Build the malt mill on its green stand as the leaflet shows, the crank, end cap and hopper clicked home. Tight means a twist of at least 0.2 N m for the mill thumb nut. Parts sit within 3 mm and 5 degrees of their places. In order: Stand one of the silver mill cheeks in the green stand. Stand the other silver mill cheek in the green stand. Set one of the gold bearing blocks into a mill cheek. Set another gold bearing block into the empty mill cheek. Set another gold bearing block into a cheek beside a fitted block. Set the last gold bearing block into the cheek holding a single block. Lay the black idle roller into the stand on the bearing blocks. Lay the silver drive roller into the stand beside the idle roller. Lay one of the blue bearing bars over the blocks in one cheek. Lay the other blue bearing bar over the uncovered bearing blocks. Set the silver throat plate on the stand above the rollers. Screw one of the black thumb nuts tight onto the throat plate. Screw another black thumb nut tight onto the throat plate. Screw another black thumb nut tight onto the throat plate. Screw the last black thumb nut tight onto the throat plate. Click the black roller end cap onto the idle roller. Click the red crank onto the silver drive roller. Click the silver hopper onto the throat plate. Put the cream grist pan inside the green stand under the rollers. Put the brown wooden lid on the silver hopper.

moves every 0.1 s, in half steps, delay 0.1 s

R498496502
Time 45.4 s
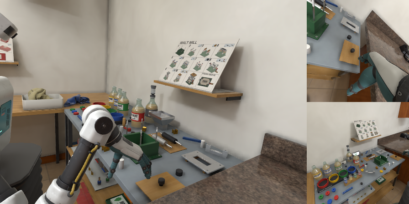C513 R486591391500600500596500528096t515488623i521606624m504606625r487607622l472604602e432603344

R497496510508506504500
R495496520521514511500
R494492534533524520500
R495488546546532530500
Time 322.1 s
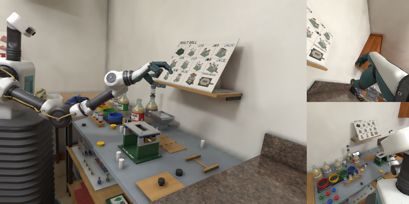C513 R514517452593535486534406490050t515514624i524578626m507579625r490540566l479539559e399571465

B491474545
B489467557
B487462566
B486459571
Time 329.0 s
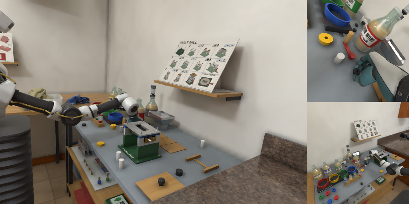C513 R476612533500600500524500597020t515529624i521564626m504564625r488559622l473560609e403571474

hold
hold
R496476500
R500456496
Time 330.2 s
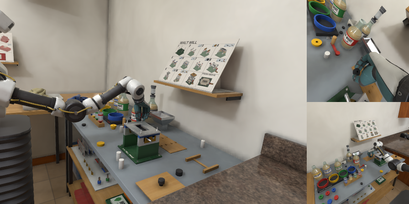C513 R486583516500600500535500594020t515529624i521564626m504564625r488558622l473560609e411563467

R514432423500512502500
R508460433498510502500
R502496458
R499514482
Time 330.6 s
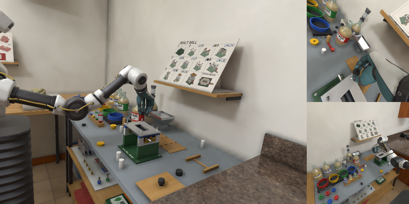C513 R490569500498600500543501590020t515529624i521564626m504564625r488558622l473560609e416560458

R496516498
R496504500
R496498500
hold
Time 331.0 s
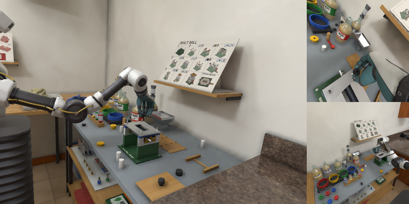C513 R490572499498600500543501590020t515529624i521564626m504564625r488558622l473560609e416561457

hold
R498498500502502502500
R498502500504502502500
R498504500504500502500
R498506500
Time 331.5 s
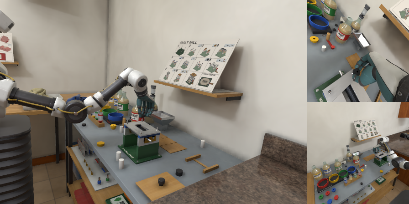C513 R490573499497600501544500590020t515529624i521564626m504564625r488558622l473560609e416562456

R498504500
R496506500
R496506500
R496506500
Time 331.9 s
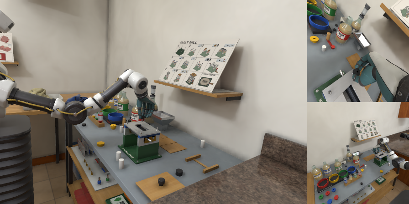C513 R490574499497600502543500590020t515529624i521564626m504564625r488558622l473560609e416563456

R496508500
R496508500
R496510500
R498508500
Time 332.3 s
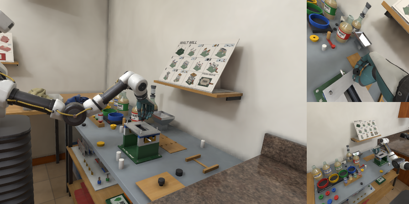C513 R490577499497600502543500590020t515529624i521564626m504564625r488558622l473560609e415565456

R498508500
hold
R496496500
Rt501512497i500492498m500497499
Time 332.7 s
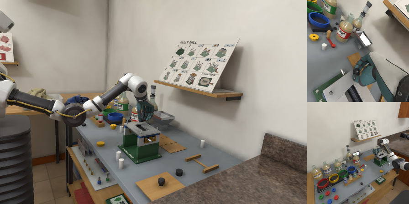C513 R490578499497600502543500590020t515529624i521564626m504564625r488558622l473560609e415565455

hold
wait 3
R496496500500508500500
R498496502500546500500i499491498
R498498502500590500500m501496498
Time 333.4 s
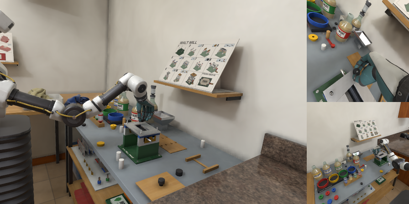C513 R490578499497600502553500585019t514529624i521563626m504564625r488558622l473561609e414567456

R496498502500616500500t502513496i499491497
R498498502498624500500t503514496
R498498502498624500500
R498496502498624500500
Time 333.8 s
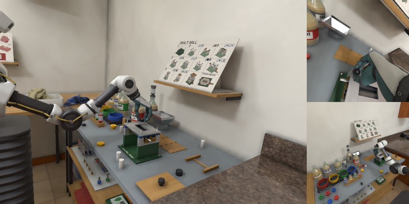C513 R490578499498600504598501521019t514530624i521563625m504564625r487558622l473561609e405573467

R498496500498624498500
R500496500496616498500t502510498i499493498m500496499
R504500496494578500500t501503499i500498499m500499499
R512502491492532502500t500499500i500501500m500501500r500501500l500501500
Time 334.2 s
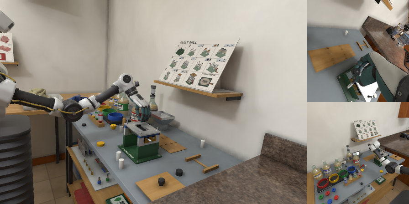C513 R491578499502600503589500454019t514529624i521563625m504564625r488558622l473561609e403567476

R520504497494500502500t500498500i500504500m500504500r500504500l500504500
R528502506496486502500t500498500i500507501m500507501r500506500l500506500
R534500506498478500500t501501499i500506500m500504500r500510500l500509500
R536496496500478500500t502504499m500502500r500509500l500509500
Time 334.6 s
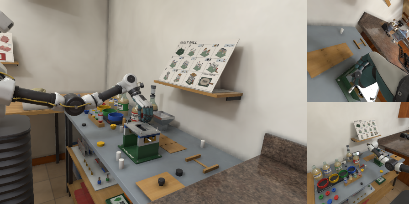C513 R496579500500600500589500454036t514518625i521568626m504569625r487565622l473567609e406558477

R527496479500478498500r500506500l500506500
R514496467500478498500t500510498
R496496462500478498500t497515498
R482496463500478500500t492519497
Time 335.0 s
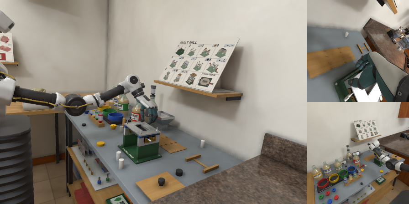C513 R499579498500600500594500466044t524511625i521570625m504569625r487570622l473572609e408559475

R471498476500478500500t488518497
R465498488498476500500t483514497
R470498502498476500500t477509498
R477496511498476500500t475502500
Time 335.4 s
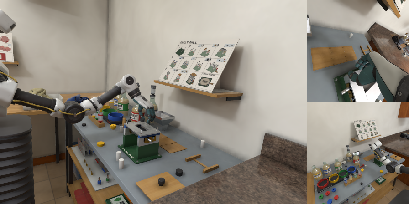C513 R494579498500600501598500480021t532534621i521570625m504569625r487571622l473572609e405569473

R493494518498476500500t473498500
R509494520498476500500t474497500
R527496513498478500500t477499498
R536498502500478498500t482501498
